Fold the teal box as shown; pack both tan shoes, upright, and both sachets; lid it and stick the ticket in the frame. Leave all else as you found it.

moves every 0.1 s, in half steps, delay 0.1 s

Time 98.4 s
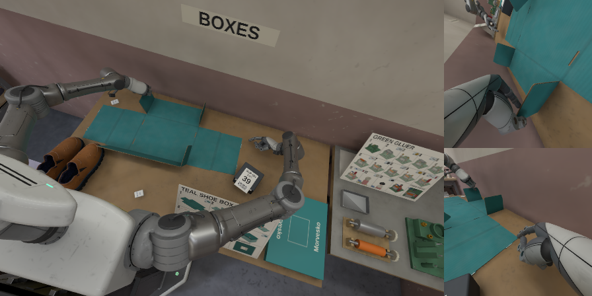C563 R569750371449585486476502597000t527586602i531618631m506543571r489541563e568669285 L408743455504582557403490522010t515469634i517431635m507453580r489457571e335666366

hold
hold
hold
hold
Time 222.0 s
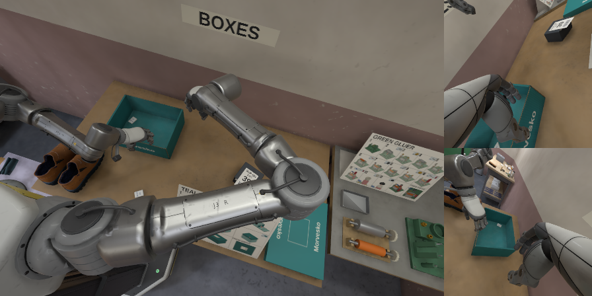C563 R490665368500600500427500568046t513519634i525582636m506582636r488582631e542597279 L428716352490599509418497443061t512488634i525411636m506410635r489410631e324659364

L497496404489522492500e529526485
L473496404491518492500e515526482
L456498407493516495500e506530479
L450504407493516495500e503536474
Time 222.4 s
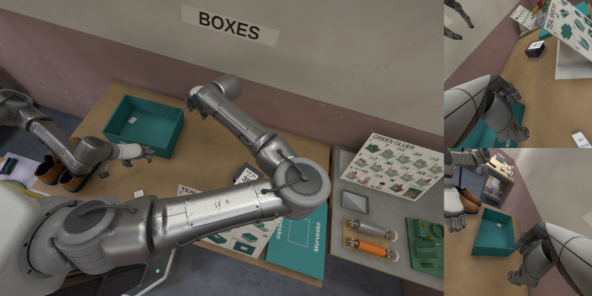C563 R490665368500600500427500568046t513519634i525582636m506582636r488582631e542597279 L426715327497600504409499458061t512488634i525411636m506410635r489410631e322665360

L453516414493516495500e501540470
L463546434494514497500e503546462
L475578457496508499500e506550456
L489598482e510548457
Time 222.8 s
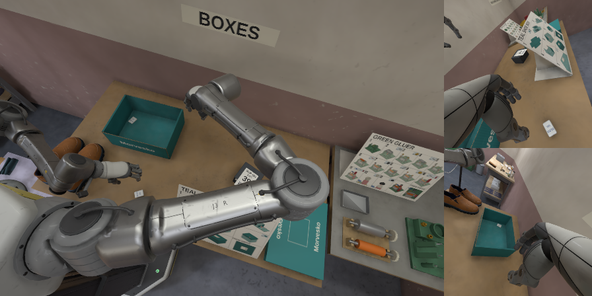C563 R490665368500600500427500568046t513519634i525582636m506582636r488582631e542597279 L418723311500600501406500467061t512488634i525411636m506410635r489410631e316672352

L496604497e513544460
L498604502498500500500e515544460
L497596504e517542460
L497560504e521530473
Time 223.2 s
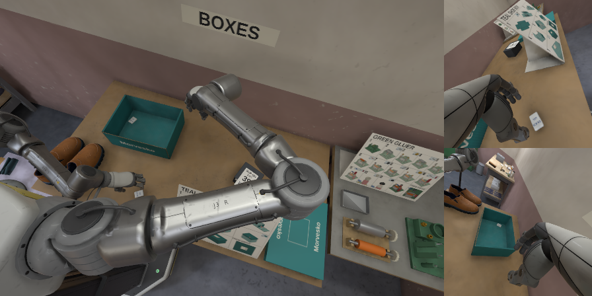C563 R490666368500600500427500568046t513519634i525582636m506582636r488582631e542597279 L418743310499600500405500467061t512488634i525411636m506410635r489410631e314677347

L497522504
hold
hold
L499504504
L499508504
